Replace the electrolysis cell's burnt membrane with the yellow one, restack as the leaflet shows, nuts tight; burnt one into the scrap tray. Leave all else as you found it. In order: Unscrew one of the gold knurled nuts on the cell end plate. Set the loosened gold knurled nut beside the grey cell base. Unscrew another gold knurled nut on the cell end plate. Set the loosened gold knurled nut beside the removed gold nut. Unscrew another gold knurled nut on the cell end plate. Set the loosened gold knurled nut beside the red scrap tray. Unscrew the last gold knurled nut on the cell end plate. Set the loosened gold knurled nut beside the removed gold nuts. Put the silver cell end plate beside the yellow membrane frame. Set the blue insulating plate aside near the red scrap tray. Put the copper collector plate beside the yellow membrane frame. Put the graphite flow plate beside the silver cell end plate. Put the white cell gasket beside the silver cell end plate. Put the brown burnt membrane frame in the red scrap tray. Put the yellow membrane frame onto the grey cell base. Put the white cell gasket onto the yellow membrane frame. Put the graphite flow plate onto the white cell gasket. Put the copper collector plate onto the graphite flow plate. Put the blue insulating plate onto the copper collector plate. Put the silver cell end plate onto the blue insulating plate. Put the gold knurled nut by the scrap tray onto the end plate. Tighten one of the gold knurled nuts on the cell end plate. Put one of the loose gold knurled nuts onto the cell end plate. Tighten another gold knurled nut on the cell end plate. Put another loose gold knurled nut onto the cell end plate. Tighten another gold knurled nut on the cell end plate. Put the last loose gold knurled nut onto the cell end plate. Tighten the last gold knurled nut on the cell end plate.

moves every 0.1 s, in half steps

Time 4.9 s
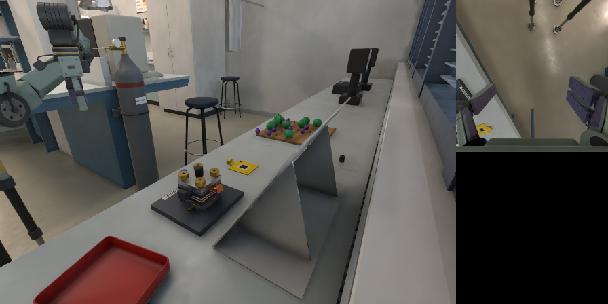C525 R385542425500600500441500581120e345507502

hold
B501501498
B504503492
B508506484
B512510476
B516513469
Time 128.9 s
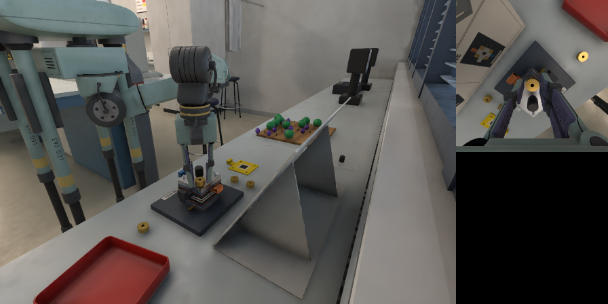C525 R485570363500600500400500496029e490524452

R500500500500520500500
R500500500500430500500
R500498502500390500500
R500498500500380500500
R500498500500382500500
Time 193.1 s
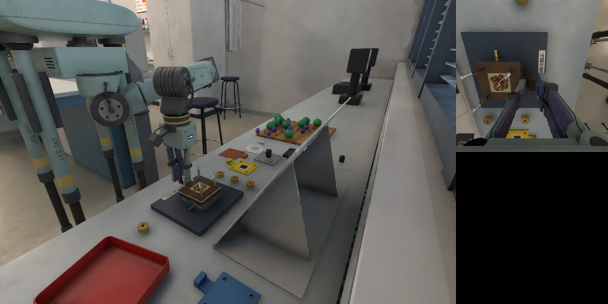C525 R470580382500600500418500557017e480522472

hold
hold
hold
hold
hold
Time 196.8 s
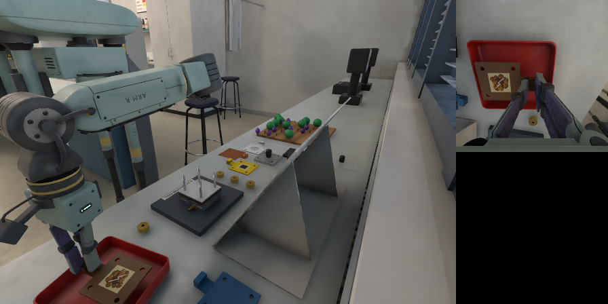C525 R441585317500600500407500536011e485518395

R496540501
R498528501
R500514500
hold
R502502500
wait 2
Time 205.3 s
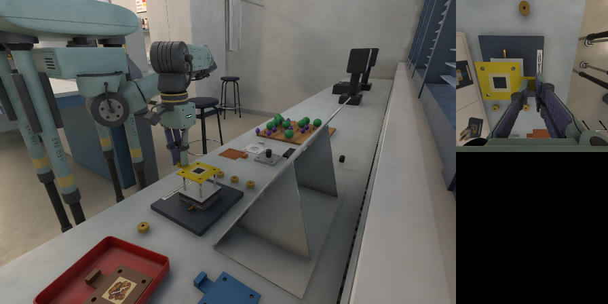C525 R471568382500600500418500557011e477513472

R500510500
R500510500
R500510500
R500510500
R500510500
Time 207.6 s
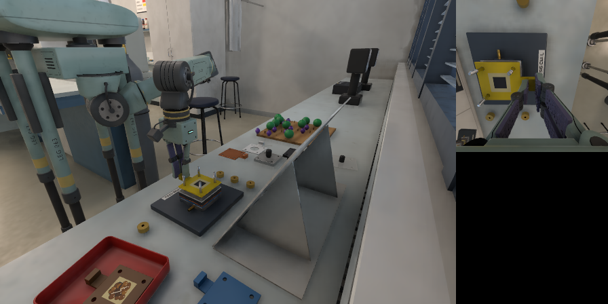C525 R471578382500600500418500557011e479517472

R500510500
R500510500
R500510500
R500510500
hold
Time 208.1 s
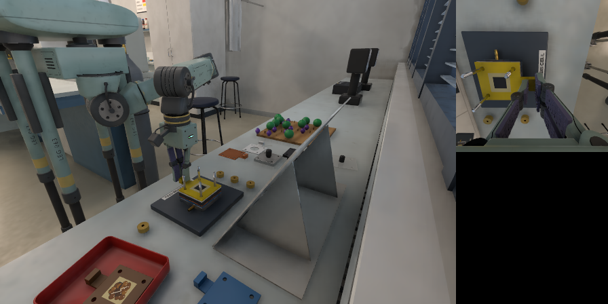C525 R471580382500600500418500557011e479518472

R500500500
hold
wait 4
R500500500500500500515
hold
hold
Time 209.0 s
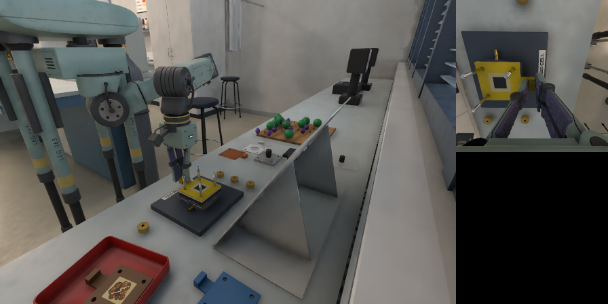C525 R471580382500600500418500557016e479518472

hold
hold
hold
hold
R500490500
R500476500
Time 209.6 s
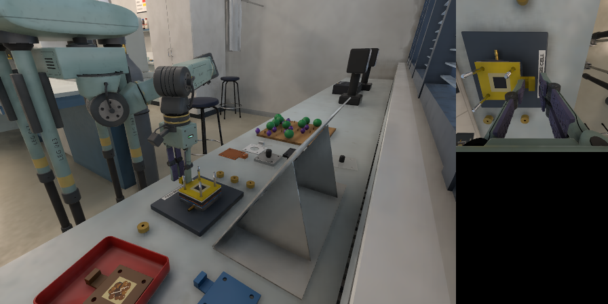C525 R471579382500600500418500557026e479518472

R500454500
R501434502
R512446517500492500500
R527470535500482500500
R545490562500470500500
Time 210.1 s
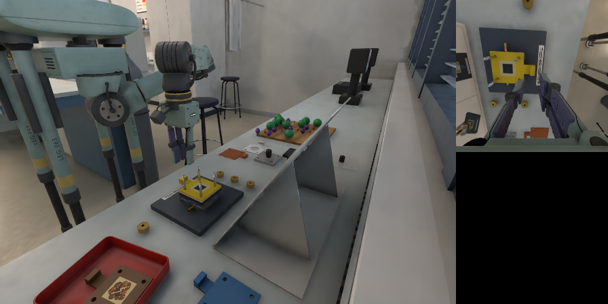C525 R473567386500600500414500552026e475514476

R560498586500460500500
R569500598502454500500
R571500599502452500500
R575502602500450500500
R572502603500452500500
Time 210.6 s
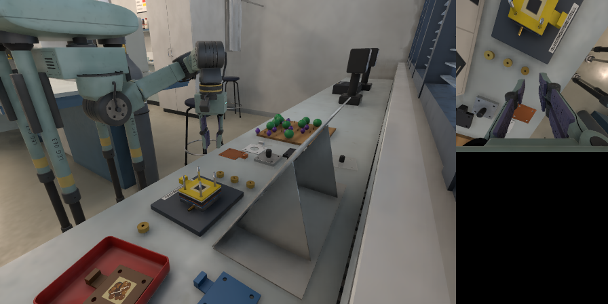C525 R492567412499600499401500511026e459518495

R573500601502452499500
R575500602502450499500
R575500602502450499500
R573500601502452499500
R575500602502452499500
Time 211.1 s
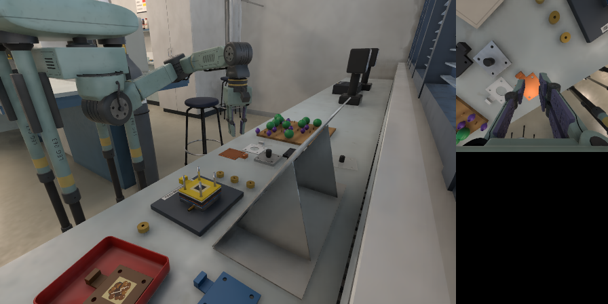C525 R512567440499600500406499465026e448519503

R573500599500452498500
R573502599500452498500
R574504604502450499500
R570524595502454499500
R566548587502458499500
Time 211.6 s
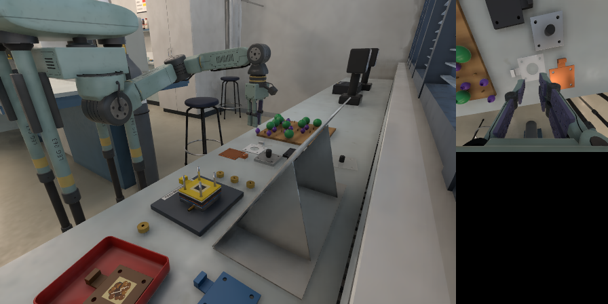C525 R531569468499600499431499428026e449520503

R549570563502470499500
R529582535502482499500
R512568511
R506544501
R502520499500500498500
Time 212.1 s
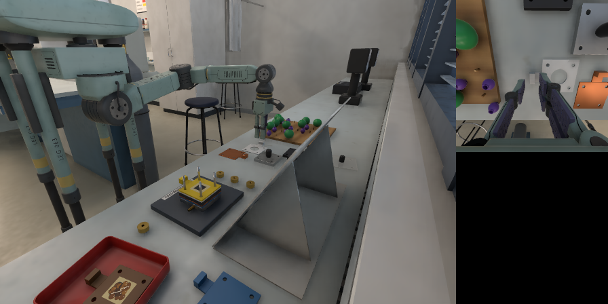C525 R538586477499600500443500418026e452529503

R500510498
hold
hold
hold
R500510500
R500520500
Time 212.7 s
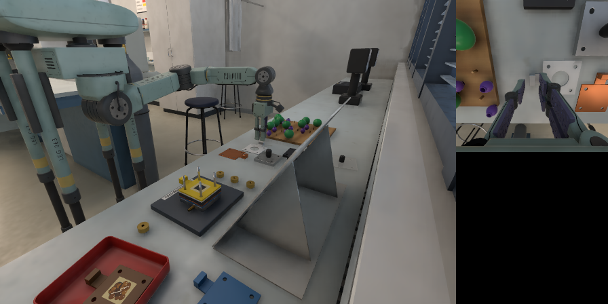C525 R538588477500600500443500418026e452530503

R500526500
R500522498
R499514498
hold
hold
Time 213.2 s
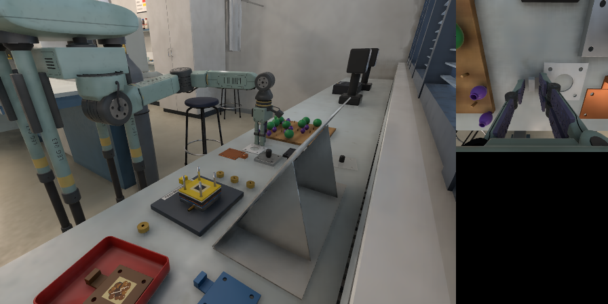C525 R538592477500600500443500418026e452532504

R500500500500500500474
hold
hold
hold
hold
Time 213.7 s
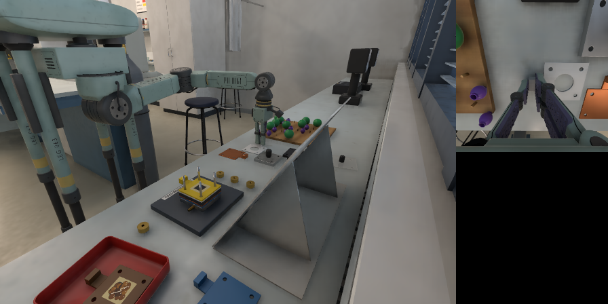C525 R538592477500600500443500418012e452532504

hold
hold
hold
hold
hold
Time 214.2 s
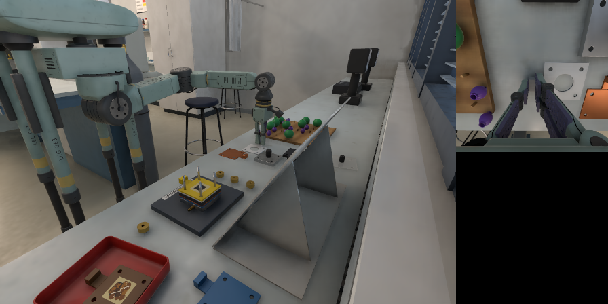C525 R538592477500600500443500418011e452532504

R499490498
R494474488
R480444462
R466416435
R455404411
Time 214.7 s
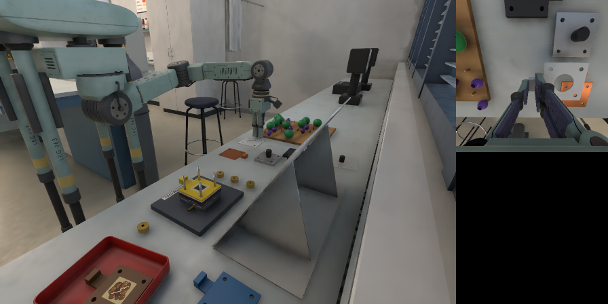C525 R533578467501600501443501418011e450525503

R450408400
R445432393
R446460391
R447484393
R445496393
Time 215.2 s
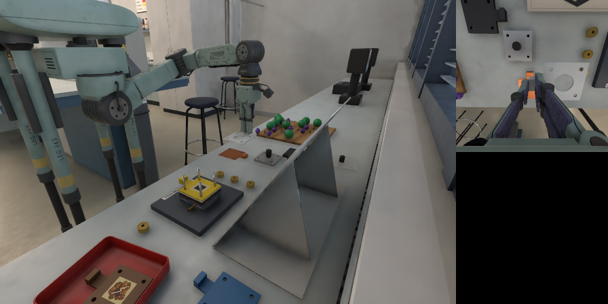C525 R518566438500600501443501418011e452514499

R444500390
R445500393
R447500393
R447500393e552510461
R447500395e558516454
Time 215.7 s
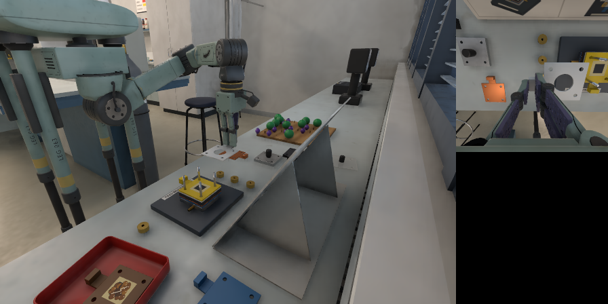C525 R503566408500600500443501418011e462511490

R447502395e552496444
R449500402e547488439
R455500413e553514442
R472502442e540522460
R486504472e519512480
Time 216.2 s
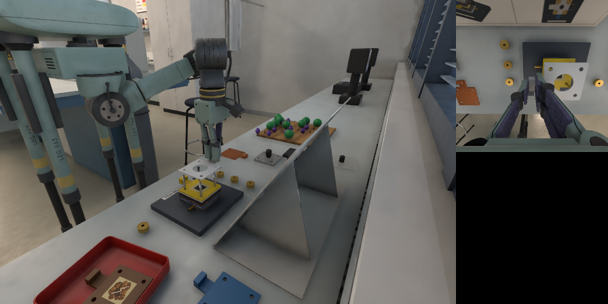C525 R493566387500600501443500418011e475512475

R496504491
R499506498
R500506500
hold
hold
R502500500
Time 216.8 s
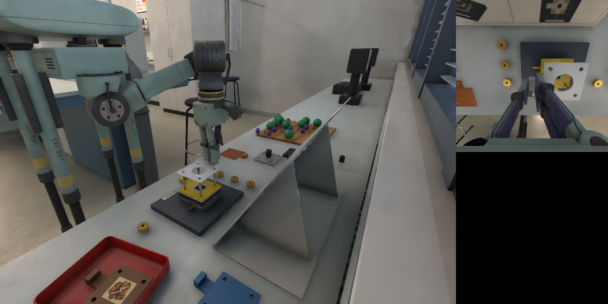C525 R492567386500600500443500418011e476513475

R500504500
R500508500
R500510500
R500510500
R500510500
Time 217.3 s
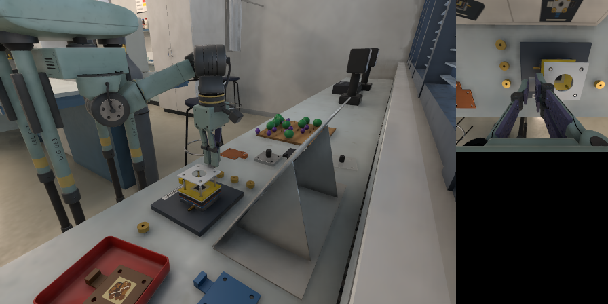C525 R492570386500600500443500418011e476514475

R500510500
R500510500
R500508500
R500506500
hold
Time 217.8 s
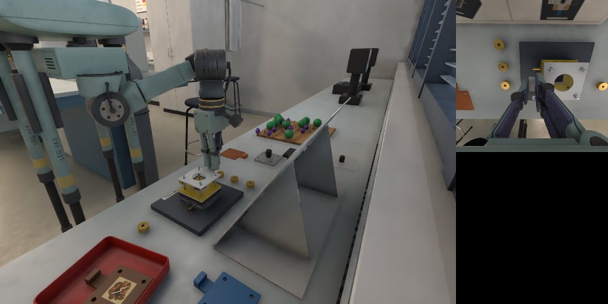C525 R492572386500600500443500418011e476515475

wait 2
R500502500
R500506500
R500510500
R498510500
R498510500
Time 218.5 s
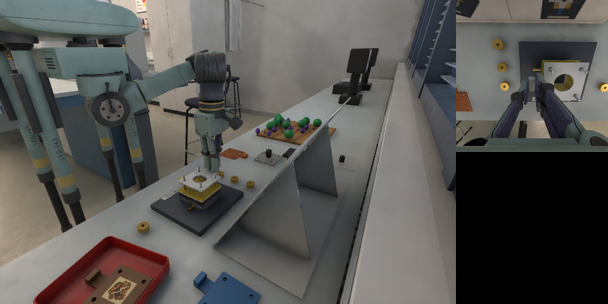C525 R492574386500600500443500418011e476516475

R500510500
R500510500
R500508500
R500508500
R500510500
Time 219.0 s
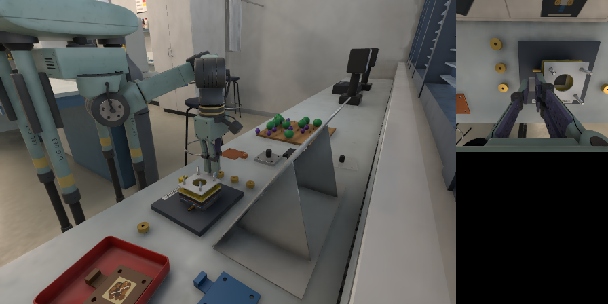C525 R492576386500600500443500418011e477517475

R500510500
R500510500
R500510500
R500510500
R500508500
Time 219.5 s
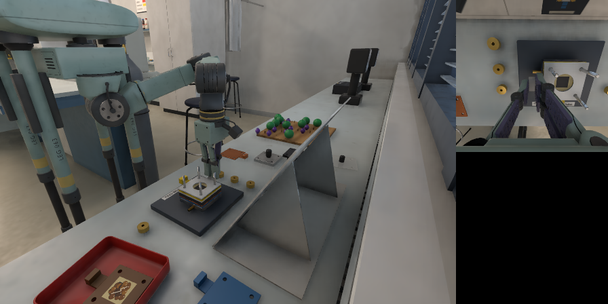C525 R492579386500600500443500418011e477518475

hold
hold
R500500500500500500515
hold
hold
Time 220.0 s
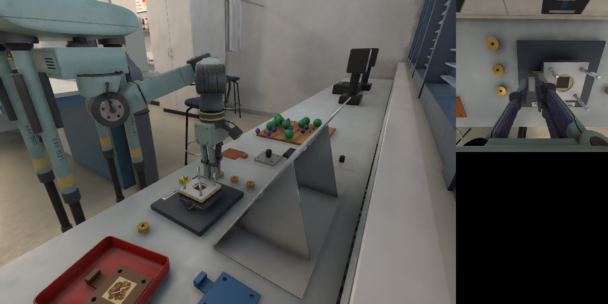C525 R492579386500600500443500418019e477518475

hold
hold
hold
R500496502
R500486502
R500468500
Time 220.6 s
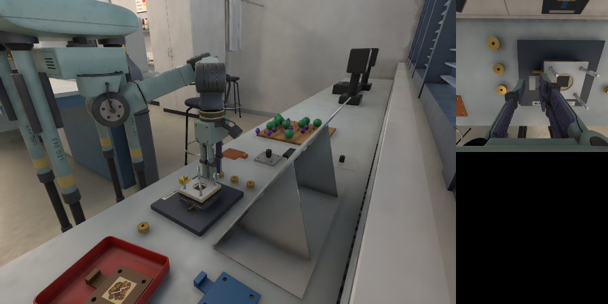C525 R492578386500600500443500418026e477518476

R502446499
R507442504
R521458515
R542482530
R569496549
